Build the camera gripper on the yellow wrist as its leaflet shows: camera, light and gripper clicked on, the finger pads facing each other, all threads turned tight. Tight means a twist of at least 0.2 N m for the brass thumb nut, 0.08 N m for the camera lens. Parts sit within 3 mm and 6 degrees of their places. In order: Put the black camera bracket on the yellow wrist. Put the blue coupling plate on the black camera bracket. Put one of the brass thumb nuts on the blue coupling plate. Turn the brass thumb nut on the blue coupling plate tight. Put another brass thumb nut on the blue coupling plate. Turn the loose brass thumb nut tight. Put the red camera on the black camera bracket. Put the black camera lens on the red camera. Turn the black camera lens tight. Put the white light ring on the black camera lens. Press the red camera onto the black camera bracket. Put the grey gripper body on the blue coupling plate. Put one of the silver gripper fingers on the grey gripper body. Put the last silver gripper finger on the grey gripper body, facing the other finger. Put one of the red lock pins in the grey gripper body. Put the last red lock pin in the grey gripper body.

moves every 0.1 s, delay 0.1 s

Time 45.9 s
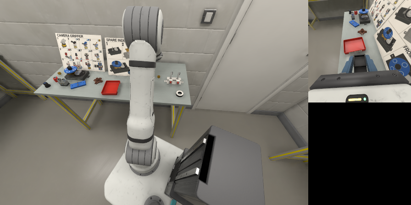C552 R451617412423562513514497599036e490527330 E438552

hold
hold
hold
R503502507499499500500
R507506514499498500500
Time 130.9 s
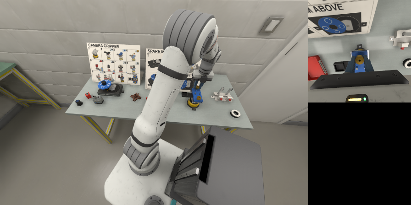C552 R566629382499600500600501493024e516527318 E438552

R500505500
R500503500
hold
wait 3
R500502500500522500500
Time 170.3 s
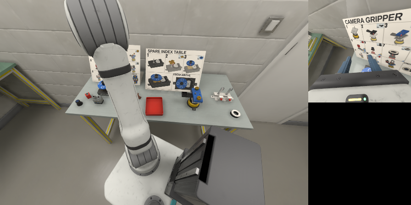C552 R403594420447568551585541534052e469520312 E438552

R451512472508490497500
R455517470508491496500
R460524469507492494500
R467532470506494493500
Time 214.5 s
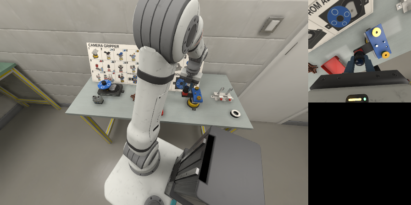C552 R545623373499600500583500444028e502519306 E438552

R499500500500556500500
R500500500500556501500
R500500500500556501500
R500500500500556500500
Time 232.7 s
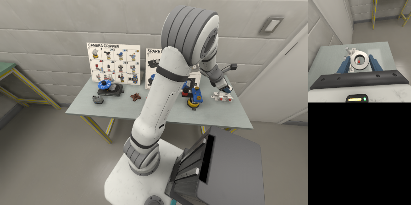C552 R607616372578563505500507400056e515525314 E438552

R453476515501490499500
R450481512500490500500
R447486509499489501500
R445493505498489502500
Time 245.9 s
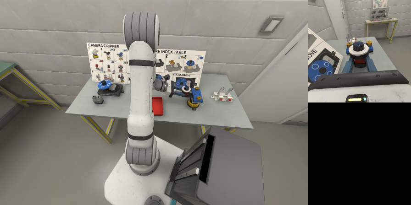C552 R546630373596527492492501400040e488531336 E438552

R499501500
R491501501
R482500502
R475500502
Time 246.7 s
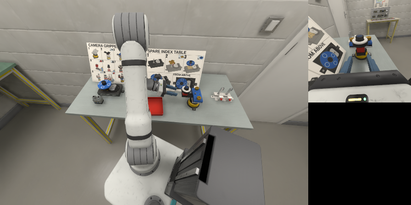C552 R533630375596527494494501400044e480532337 E438552

R461504522499488505500
R455504525499485506500
R449505527499483507500
R445504525498482507500
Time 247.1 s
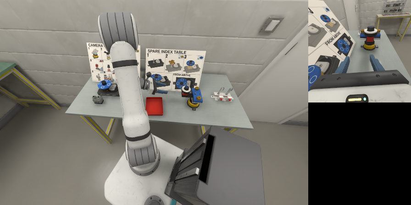C552 R513632384593535512513499401067e472531335 E438552

R444504523498482507500
R443504519498481507500
R442503516498481507500
R440502513497482506500
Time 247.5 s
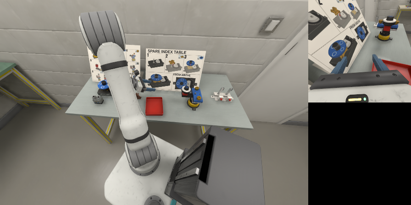C552 R490634393583544534539499408078e463530330 E438552

R440502510497482505500
R439502506498482505500
R439501503498482506500
R439500500497482505500
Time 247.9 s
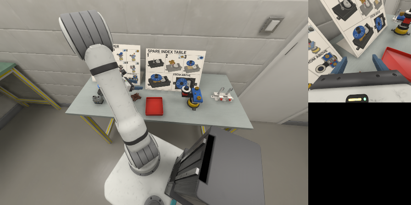C552 R468634396571550550558499419078e456529324 E438552

R440500497497481505500
R440500494497481505500
R440499491497482504500
R440499487497482504500
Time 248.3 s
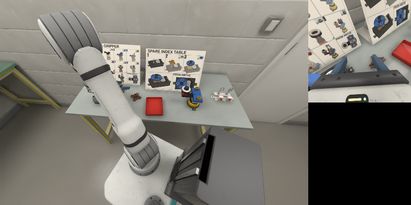C552 R439634394549557565580501439078e450527317 E438552

R441499484497482504500
R443497481497482504500
R443497479497482503500
R444497475497482503500
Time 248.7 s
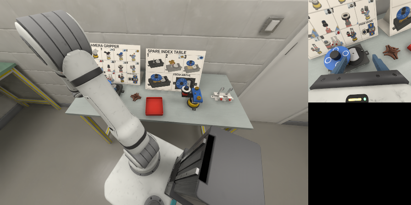C552 R415634387529562573592502461078e446526310 E438552

R446498473497483503500
R451501471497483502500
R459507471497485501500
R478514479496490498500
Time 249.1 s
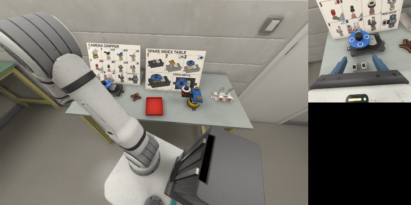C552 R394634375509566575599504485078e443526304 E438552

R495518490497496496500
R503514498
hold
hold
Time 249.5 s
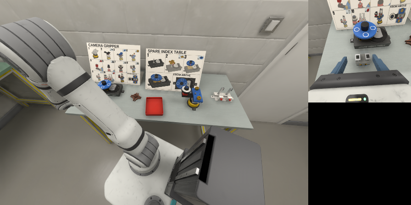C552 R391640371507568573600500491078e439528303 E438552

hold
R500500500499500500500
hold
hold
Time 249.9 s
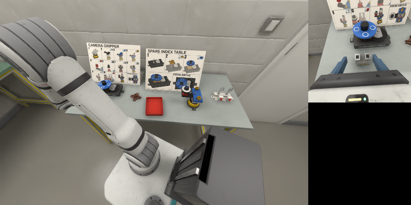C552 R391640371507568573600500491078e439528303 E438552

hold
R503507503
R506515505
R507519506
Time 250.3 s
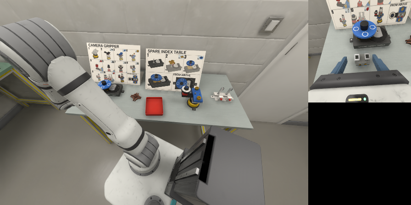C552 R391640371507568573600500491078e438528304 E438552

R506518505
R504515505
R502513505
R501512505
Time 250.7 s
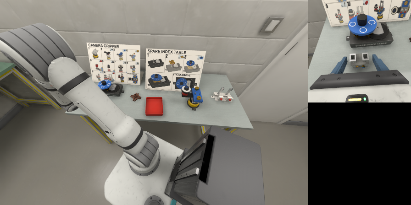C552 R393648374507568573600500491078e435531307 E438552

R501510504
R501506502
hold
R500500500
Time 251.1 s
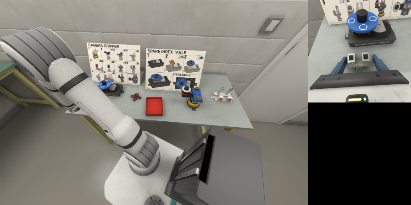C552 R394652375507568573600500491078e432533310 E438552

R500500500500499500460
R500500500500499500460
R500499500500500500460
R500499500500501500460
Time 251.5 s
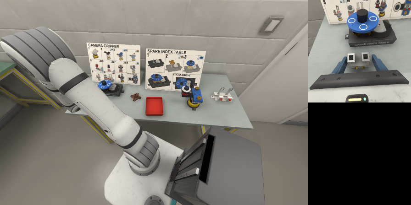C552 R394652375506568573600500492070e432533310 E438552

R500500500500500500460
R500500500500500500460
R500500500500500500490
R500500500500500500490
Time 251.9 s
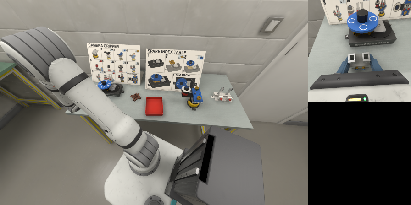C552 R393652375507568573600500491056e432533310 E438552

R500500500500500500490
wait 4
R499489501
R497476502501500502500
R492465505503500505500
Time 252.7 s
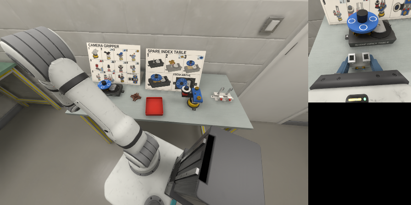C552 R394651375507568573600500491056e433533309 E438552

R488459507505500507500
R484453510506500509500
R483447510506500510500
R484444511507500511500
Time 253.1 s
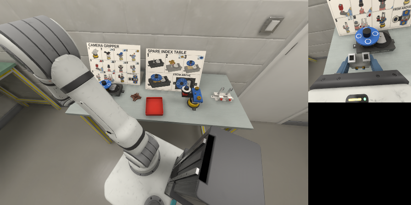C552 R389635378500565576599510491056e442527304 E438552

R488444512507500511500
R500449520506500509500
R514456528504500507500
R526467535503500504500
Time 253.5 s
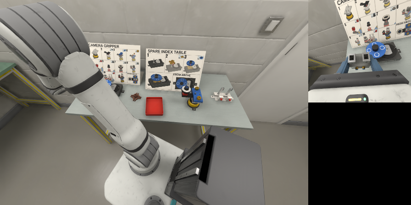C552 R385612384491557582597525493056e452521300 E438552

R533475537
R539482537501501499500
R543486536501501498500
R546490533501501498500
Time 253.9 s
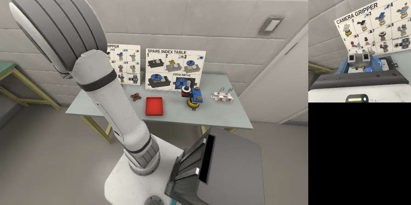C552 R397601399490555583596528493056e462518300 E438552

R547493531500501497500
R549495529500500497500
R550495527500500497500
R552497523499501496500
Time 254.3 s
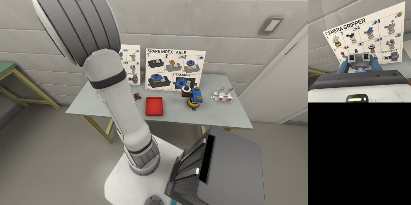C552 R414598411492555583597525492056e468517301 E438552

R553498521499501496500
R554499518499501496500
R556499516499500496500
R556500513499500496500
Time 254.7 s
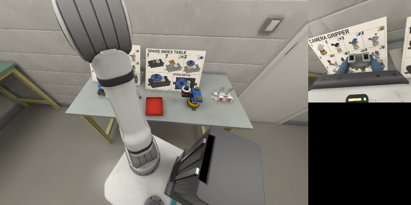C552 R438598422496557582598519492056e474517302 E438552

R556501510499501496500
R556501507499501496500
R557501504499500496500
R558502501499500496500
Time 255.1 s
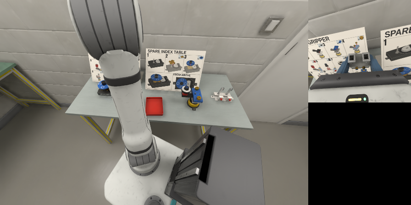C552 R461598427499558581599513491056e479517302 E438552

R557502499499501496500
R556501496499501497500
R557501493499500497500
R557501490499500496500
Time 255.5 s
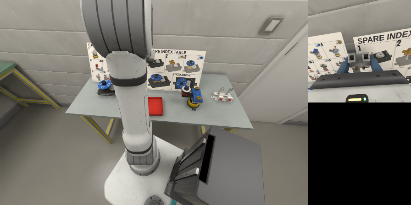C552 R482599428502560580599509491056e484516301 E438552

R556501487499500496500
R555501484499500497500
R554501482499500497500
R553501479499501497500
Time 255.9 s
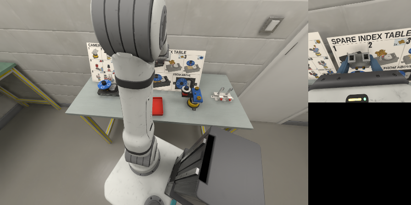C552 R509600423504561579600503492056e489516299 E438552

R552501477499501496500
R551500474
R549500472500500497500
R548500469500500497500
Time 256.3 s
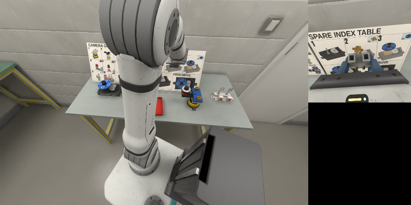C552 R531600414507562578600499492056e492516297 E438552

R546499466499500497500
R544499463499500497500
R542500462500500497500
R539501460500501497500
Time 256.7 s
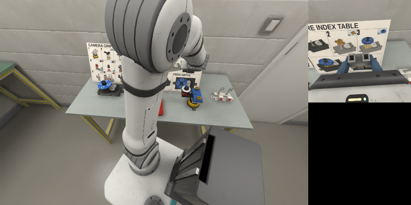C552 R550600400509562578600495492056e495515293 E438552

R536504458
R530510456498500499500
R523520458497500501500
R509534469496500505500
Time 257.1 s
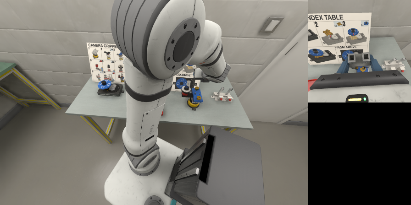C552 R565602383511562577599492492056e498515290 E438552

R495543483495500508500
R492539493496500507500
R495527498
R498514499499501501500
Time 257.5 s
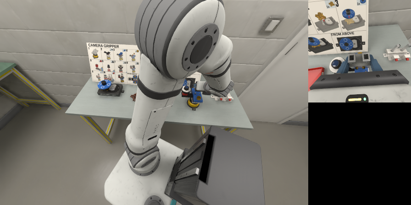C552 R567618374506567574600499493056e505517293 E438552

hold
hold
hold
hold
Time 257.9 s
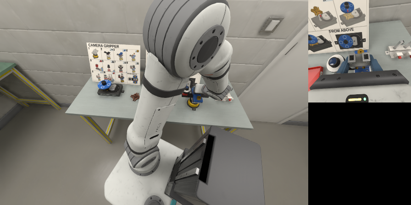C552 R566621374506568573600500492056e507518294 E438552

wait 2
R502503500500500499500
R504507501499500498500
hold
R501502500
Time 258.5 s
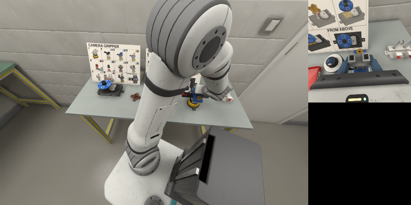C552 R567623374507569573600499492056e508518295 E438552

hold
hold
R500499500
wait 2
R500501500
R500503500
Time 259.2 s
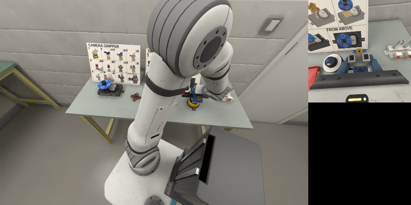C552 R567623374507569572600498492056e508518295 E438552

R500504500500501501500
R500503500
R500502500
hold
